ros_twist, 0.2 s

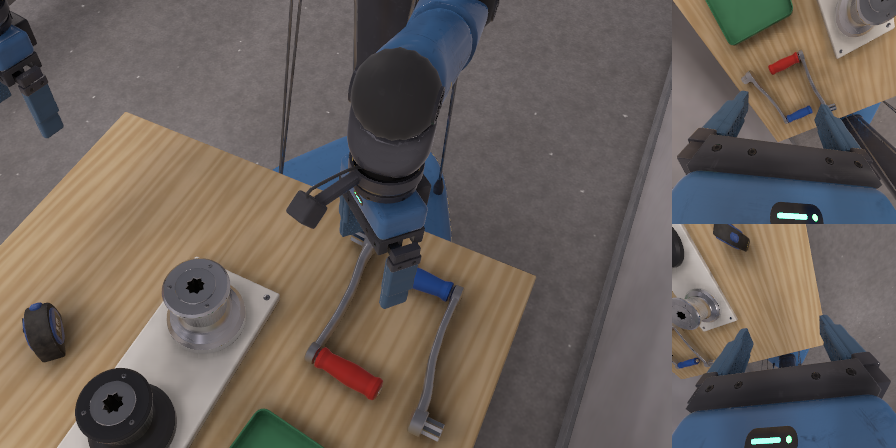R 593 -186 262, 6 3 -100, -8 -100 -3, 94. L 563 309 262, 12 2 -99, -59 -81 -8, 94. Base. Camera 893 459 862, -48 -29 -83, -51 86 0

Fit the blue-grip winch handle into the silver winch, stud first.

right_twist: {linear: {x: 0.000, y: 0.000, z: 0.000}, angular: {x: 0.00, y: 0.00, z: 0.00}}
right_gripper: {position: 0.094}
left_twist: {linear: {x: -0.014, y: 0.011, z: -0.015}, angular: {x: -0.04, y: -0.12, z: 0.09}}
left_gripper: {position: 0.054}
cmd_vel: {linear: {x: 0.000, y: 0.000}, angular: {z: 0.00}}
